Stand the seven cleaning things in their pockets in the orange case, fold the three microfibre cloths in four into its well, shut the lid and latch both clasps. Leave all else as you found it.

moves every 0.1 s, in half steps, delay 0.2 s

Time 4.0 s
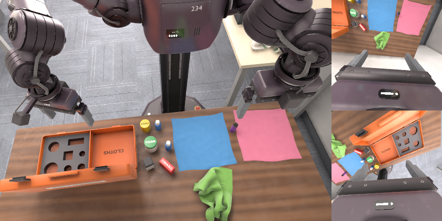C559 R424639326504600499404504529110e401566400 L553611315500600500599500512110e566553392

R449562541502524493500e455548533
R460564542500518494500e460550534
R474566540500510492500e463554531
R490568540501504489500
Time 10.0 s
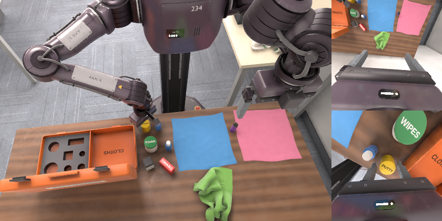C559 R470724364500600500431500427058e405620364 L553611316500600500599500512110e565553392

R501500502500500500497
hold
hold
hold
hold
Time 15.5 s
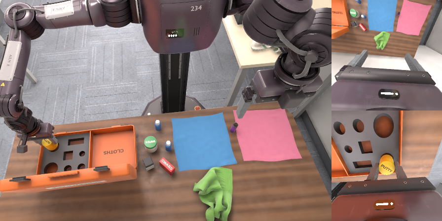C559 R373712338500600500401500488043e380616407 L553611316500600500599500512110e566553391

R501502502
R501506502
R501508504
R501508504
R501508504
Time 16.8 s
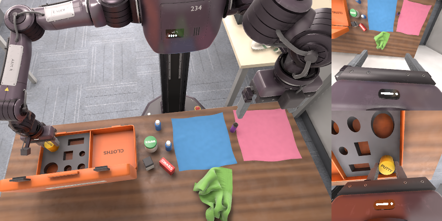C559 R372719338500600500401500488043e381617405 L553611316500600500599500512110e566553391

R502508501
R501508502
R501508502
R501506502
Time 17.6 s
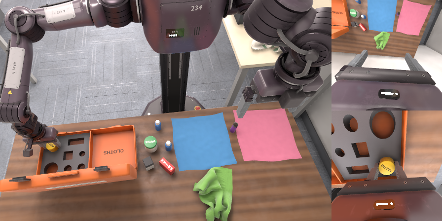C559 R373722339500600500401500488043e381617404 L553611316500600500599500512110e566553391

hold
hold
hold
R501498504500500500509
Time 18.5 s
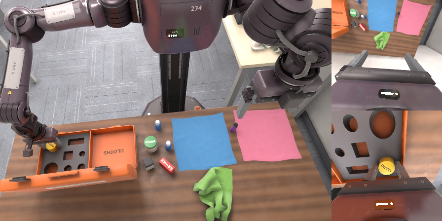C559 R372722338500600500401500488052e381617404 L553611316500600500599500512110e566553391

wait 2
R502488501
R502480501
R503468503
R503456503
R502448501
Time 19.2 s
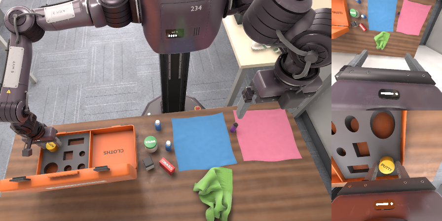C559 R373719339500600500401500488052e380617406 L553611315500600500599500512110e566553391

R503448503
R515454502
R532464502500498500500
R554478502500494500500
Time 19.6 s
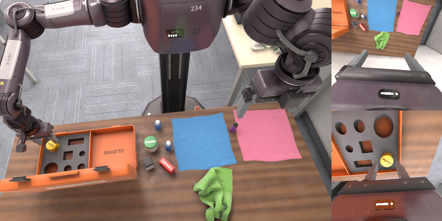C559 R373708339500600500401500488052e380616409 L553611316500600500599500512110e566553391

R571490503500494500503
R582496504500492500500
R586498505502492499505
R588498505502492499500
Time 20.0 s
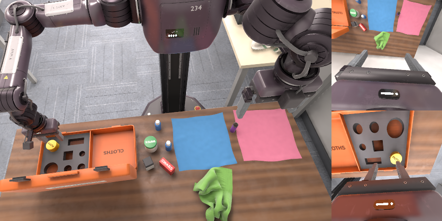C559 R386705339500600500401500484052e380616409 L553611316500600500599500512110e566553391

R590498502500492500505
R588498503500492500500
R588498505499492498500
R588498505499492498500
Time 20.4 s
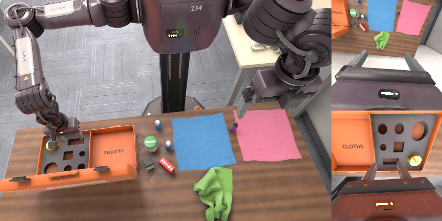C559 R405705339500600500403500478058e381616404 L553611316500600500599500512110e566553391

R586498503500492500503e512496453
R586498503500492500500e516494446
R588498503500492500500e519496443
R588498503500490500500e525496441
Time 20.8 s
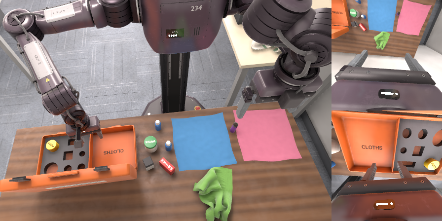C559 R425704339500600500404500472061e384615395 L553611316500600500599500512110e566553391

R588498505500490500503e531496438
R588498505499492498500e537496438
R588498505499492498500e541496437
R588498503500492500500e551486430
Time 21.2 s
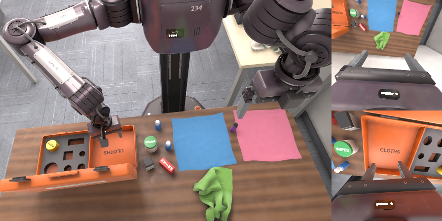C559 R444705340500600500406500465064e390614381 L553611315500600500599500512110e566553391

R588498505500492500503e559480430
R586498503500492500500e559484436
R582500504500492500500e559494444
R569506504499494498500 Le493504496
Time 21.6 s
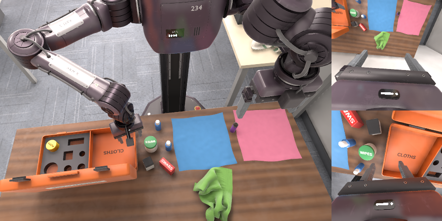C559 R464705340500600500409500459067e402611367 L553611315500600500599500512110e566553391

R551516503499496498500
R530526502
R511536503500498500500
R502540501
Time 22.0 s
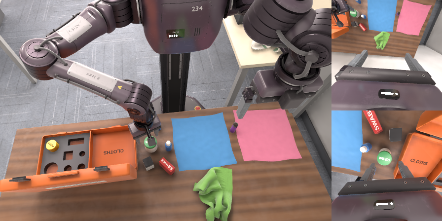C559 R477707341500600500410500456067e412612359 L553611316500600500599500512110e565553392

R501542502
R501540502
R501536502
R501526502
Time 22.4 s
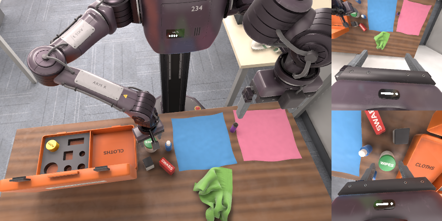C559 R478717341500600500411500455067e413617358 L553611315500600500599500512110e565553392

R501516504
hold
hold
hold
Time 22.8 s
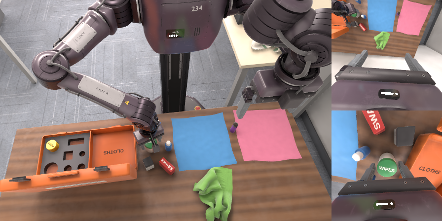C559 R478722341500600500411500455067e414620358 L553611316500600500599500512110e565553392

R501498502500500500497
hold
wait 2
R502498501500500500497
hold
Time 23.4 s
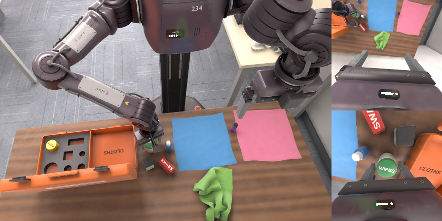C559 R478722341500600500411500455064e414620358 L553611316500600500599500512110e565553392

R501498502500500500497
hold
R501500502498500501497
hold
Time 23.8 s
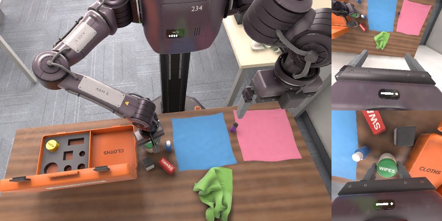C559 R478722341500600500411501455058e414620358 L553611316500600500599500512110e565553392

R503498503500500500497
hold
R501498502500500500497
hold
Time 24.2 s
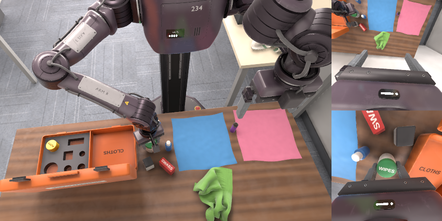C559 R478722341500600500411500455053e414620358 L553611316500600500599500512110e565553392

hold
hold
R501490502
R502478501
R502462501
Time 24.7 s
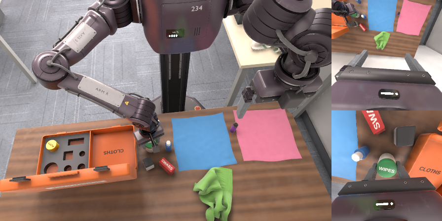C559 R477722341500600500411500455053e414619358 L553611316500600500599500512110e565553392

R501448502
R501440504e497466503
R501438502
R496442501e495464505
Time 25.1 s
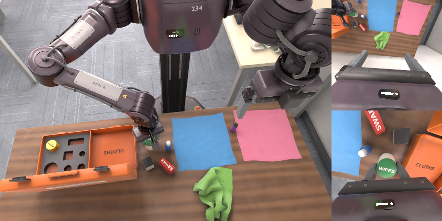C559 R478711341501600500411500455053e412614359 L553611316500600500599500512110e566553392

R485450500501502502500e494460508
R463464494501504502500e475470521
R444480486500506500500e462476533
R429490482500508500500e459482538
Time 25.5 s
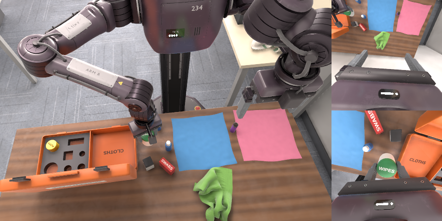C559 R473701340500600500410500456053e408606362 L553611316500600500599500512110e566553392

R418496481500508500500e456492543
R416498482500508500500
R418498481501508502500
R418498481501508502500
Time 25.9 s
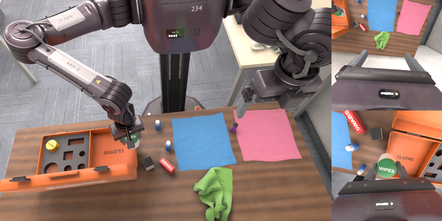C559 R456700335501600500407501462053e398605372 L553611316500600500599500512110e565553392

R418498481500508500500
R418498481498508501500
R416498482499508502500e481504530
R416496482501508502500e487500522
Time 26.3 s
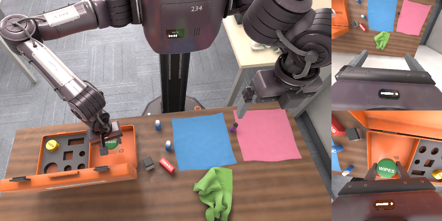C559 R437700330500600500405500468053e390607382 L553611315500600500599500512110e565553392

R417496479500510500500e489508520
R417498479498510501500
R418498481499508502500
R418496481501508502500
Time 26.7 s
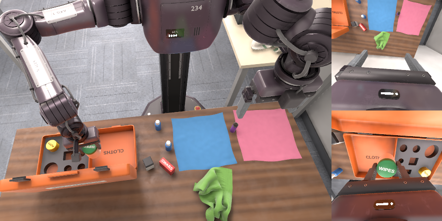C559 R418700325500600500403500475053e387609389 L553611315500600500599500512110e566553392

R419496483500508500500
R418498481498508501500
R418498481499508502500
R418496481501508502500
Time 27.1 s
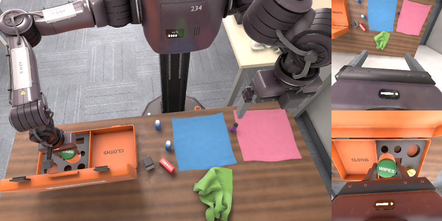C559 R399700320500600500402500480053e386610390 L553611315500600500599500512110e566553392

R420498481501508502500
R431502484498508501500e515490473
R443508489498506501500e515496471
R462518492e512506476
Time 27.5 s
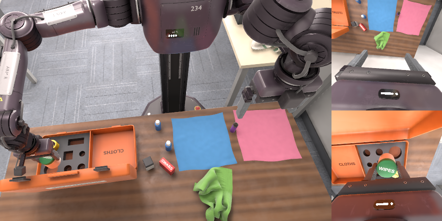C559 R381700316500600500401500487053e387609387 L553611315500600500599500512110e566553392

R485532500501502502500
R496534501
R501534502
R503526503
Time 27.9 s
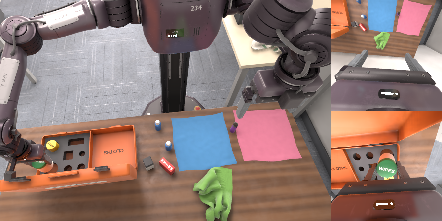C559 R376707314500600500401500488053e389611383 L553611316500600500599500512110e566553392

R503514503
R503504503
hold
hold
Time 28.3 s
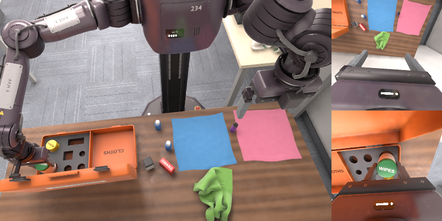C559 R376711314499600500401500488053e390612382 L553611315500600500599500512110e566553392

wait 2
R501500502
R501504502499500498500
R501506502
R501506502
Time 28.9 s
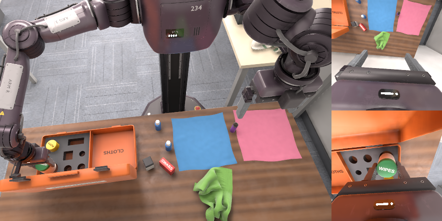C559 R376712314500600500401500488053e390613382 L553611315500600500599500512110e566553392

R502506501
R502508501
R503508503
R503506503
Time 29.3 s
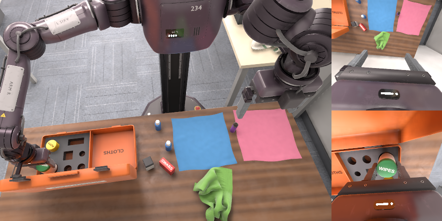C559 R375714314500600500401500488053e390614381 L553611316500600500599500512110e566553392

R503506503
R502506501
R501506502
R501508504
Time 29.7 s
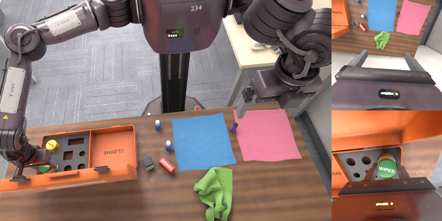C559 R376716314500600500401500488053e391615380 L553611316500600500599500512110e566553392

R501508504
R503506503
R503506503e504516493
R503506503
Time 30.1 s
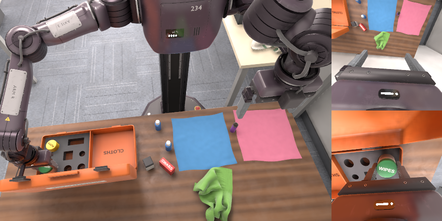C559 R375719314500600500401500488053e391615380 L553611315500600500599500512110e566553392

R501506504
R501506502
R503508503
R503496503
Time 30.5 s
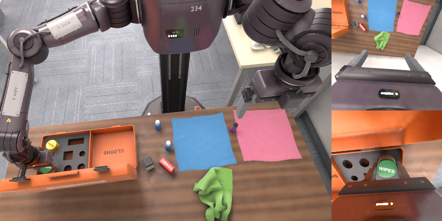C559 R375720314500600500401500488053e391617380 L553611316500600500599500512110e566553392

hold
R501498502
hold
hold
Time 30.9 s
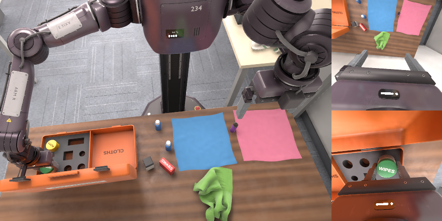C559 R376720314500600500401500488053e391617380 L553611315500600500599500512110e565553392

hold
R501496502500500500505
hold
hold
